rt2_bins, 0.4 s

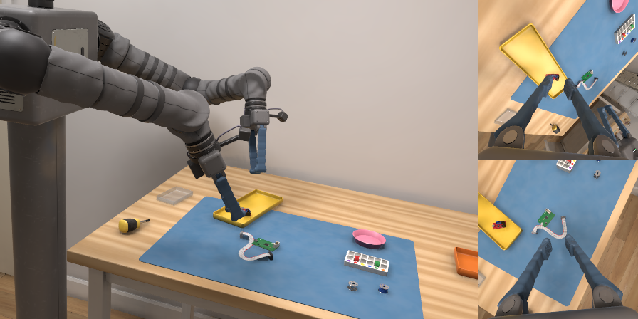R 609 -191 121, 44 24 -87, 47 -88 0, 30. L 618 108 126, 20 -37 -91, 42 -80 42, 26. Camera 758 -1159 548, -15 94 -30, 98 18 10

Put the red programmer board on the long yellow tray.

0 128 128 128 128 128 128 193 129 128 129 128 128 128 202
